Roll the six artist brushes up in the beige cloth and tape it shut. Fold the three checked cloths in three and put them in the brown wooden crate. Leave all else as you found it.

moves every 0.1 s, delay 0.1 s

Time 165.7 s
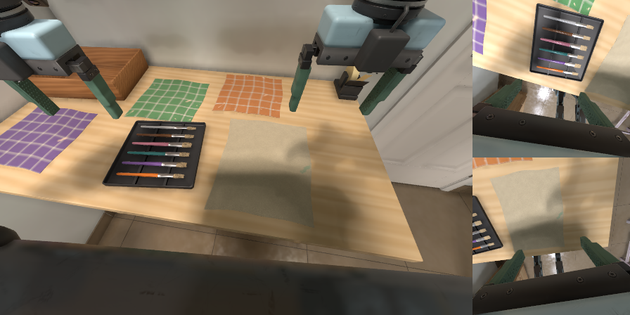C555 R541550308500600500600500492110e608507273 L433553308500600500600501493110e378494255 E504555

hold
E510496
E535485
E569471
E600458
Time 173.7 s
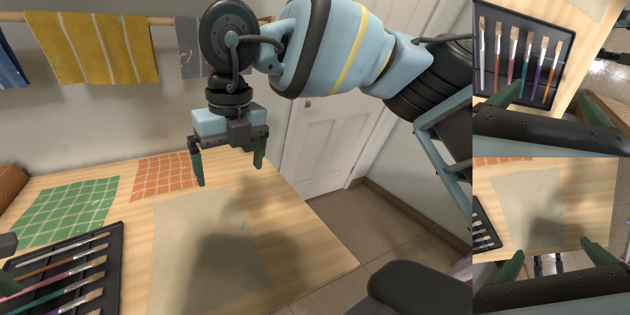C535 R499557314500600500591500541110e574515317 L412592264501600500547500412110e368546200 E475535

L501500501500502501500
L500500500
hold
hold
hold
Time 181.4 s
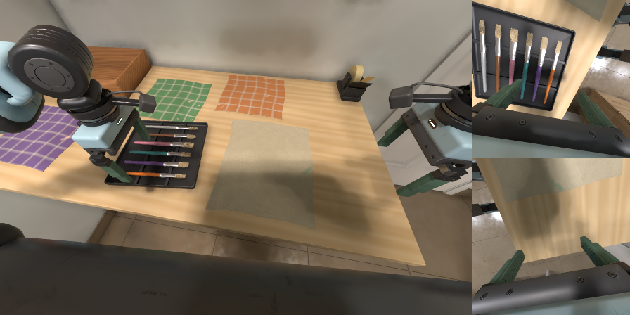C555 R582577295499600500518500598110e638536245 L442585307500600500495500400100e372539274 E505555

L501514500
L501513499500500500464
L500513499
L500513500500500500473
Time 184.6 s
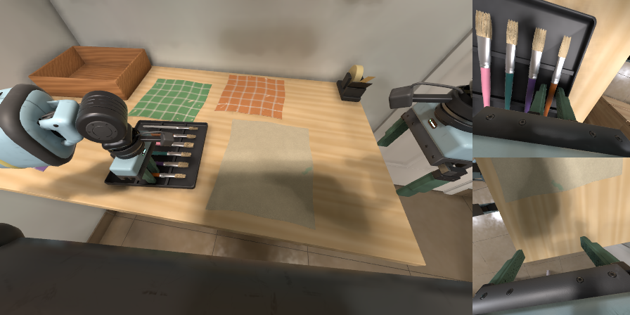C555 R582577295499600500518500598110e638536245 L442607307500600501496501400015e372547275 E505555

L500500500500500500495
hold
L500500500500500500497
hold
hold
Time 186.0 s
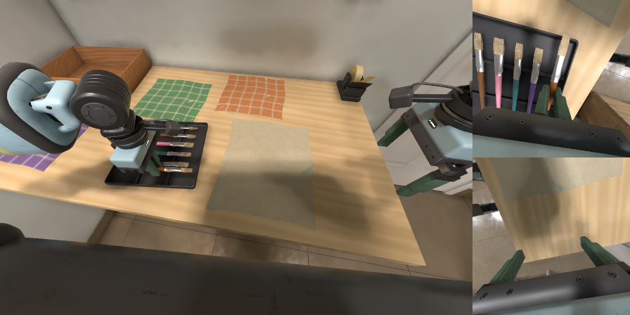C555 R582577295499600500518500598110e638536245 L452597306500600500494500400010e378544281 E505555

L533498496500502499500e523498521
Re500504501 L535499495500502499500e528498522
L537500495500502500500e531499523
L538500495499502500500
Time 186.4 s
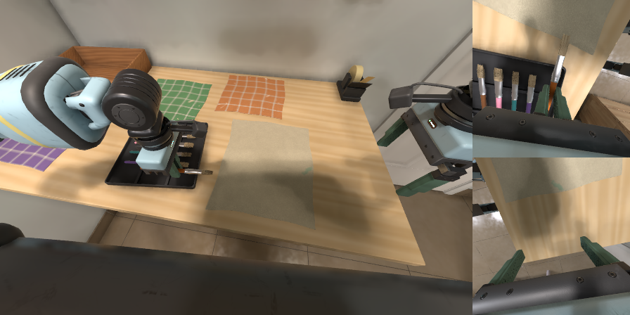C555 R582577295500600500518500598110e638537245 L467597304500600500491500400010e390544291 E505555

L539500495
R500500500 L540500494500502500500
L540500494
L540500495500502499500
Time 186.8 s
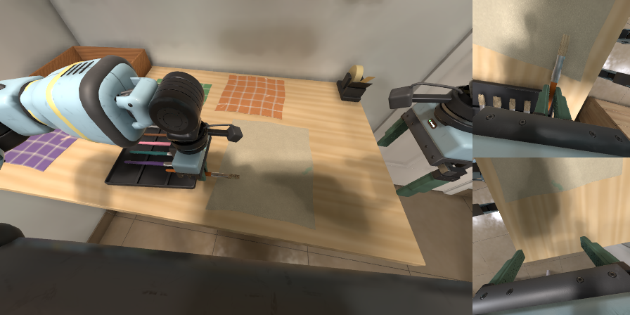C555 R582577295500600500518500598110e638537245 L483597301500600500488500401010e406545299 E505555

L539500495500503499500e538499512
L539500494e538498510
L537499494500502500500e537498508
L535500495500502500500e536500506
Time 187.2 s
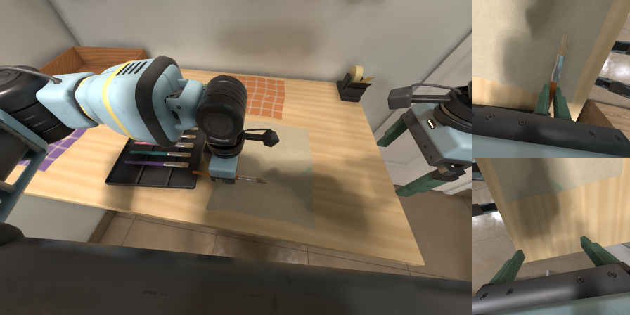C555 R582577296500600500518500598110e638537245 L500597299500600500485500401010e423545304 E505555

L533502496500502499500e533501504
L531504496500502499500
L527507496
L524510496500501500500
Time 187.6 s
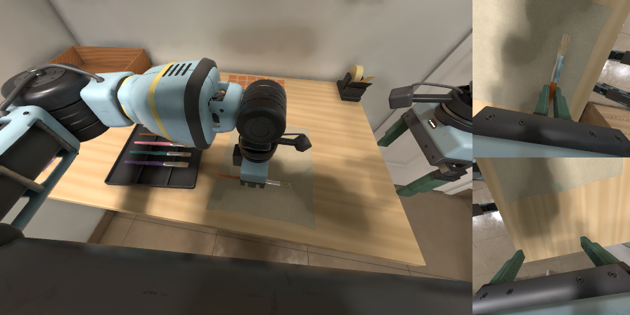C555 R582577295500600500518500598110e638537245 L513598297500600500482500402010e436545305 E505555

L518513497
L512515499
L505517500
L501517499
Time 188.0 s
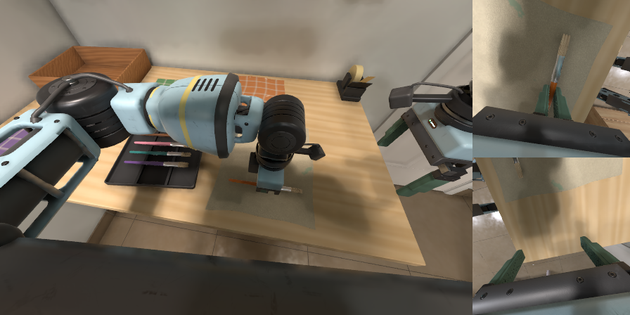C555 R582577295499600500518500598110e638537245 L519605296500600500482500402010e442549305 E505555

L500511500
L500504500
hold
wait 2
L499501500
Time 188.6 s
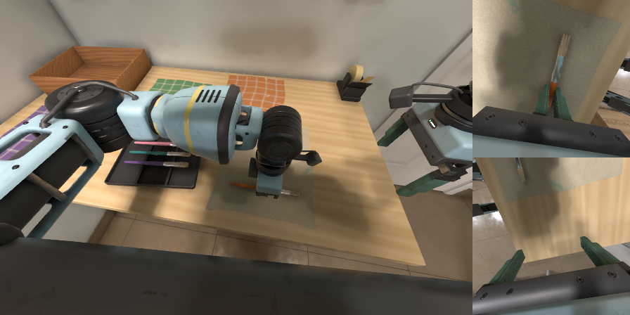C555 R582577295499600500518500598110e638537245 L519608296500600500482500402010e442551305 E505555

L499502500500501500500
L500503500
L500503500
L500500500
hold
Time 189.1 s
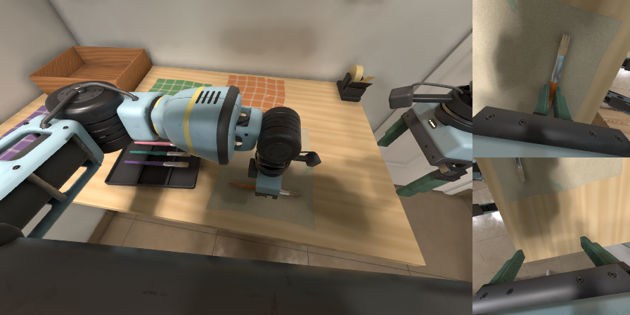C555 R582577295499600500518500598110e638537245 L519608296500600500481500402010e442551305 E505555

hold
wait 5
L500500500500500500508
hold
L500499500
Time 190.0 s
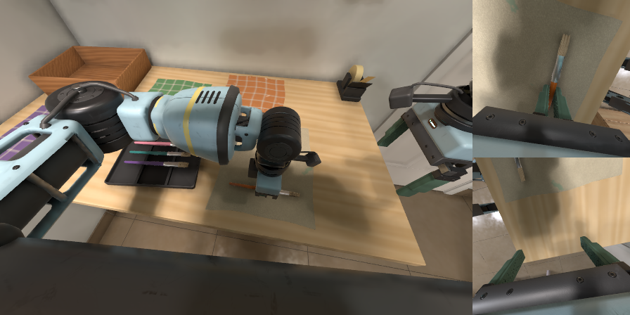C555 R582577295499600500518500598110e638537245 L519608296500600500481500402018e442551305 E505555

hold
hold
hold
hold
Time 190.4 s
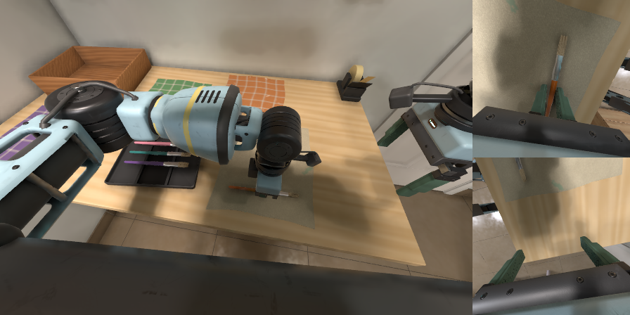C555 R582577295499600500518500598110e638537245 L519608296500600500481500402018e442551305 E505555

L500491500
L500482500
L497479501
L492482502500499500500
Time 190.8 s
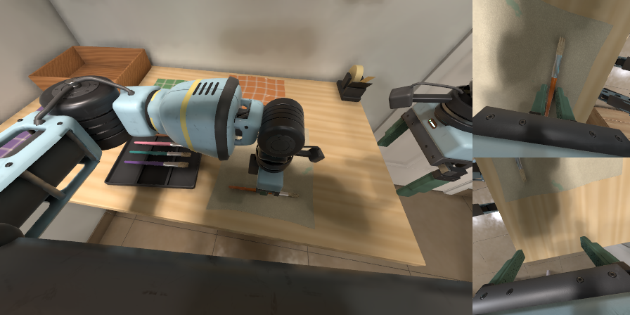C555 R582577295499600500518500598110e638537245 L518602296500600500481500402018e441548305 E505555

L485484504
L479487506500499500500
L473491507500499500500
L470494508500498500503
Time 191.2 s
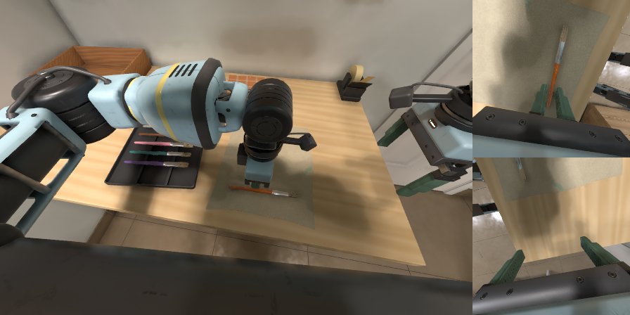C555 R582577295499600500518500598110e638537245 L510596299501600500483500402018e433546305 E505555

L468497509e468496497
L466499509500498501500e466496495
L464501509500498501500e463499493
L462501510500498500500e463500491
